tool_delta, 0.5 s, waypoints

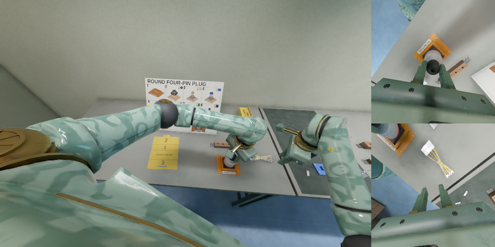R 404 491 217, 0 100 0, 57 0 82, 28. L 215 528 243, -1 100 0, -45 0 89, 31. Base. Head 28 50. Camera 621, 0 77 64, 100 0 0

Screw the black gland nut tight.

R500500500 L499500500500500430511 B500500500
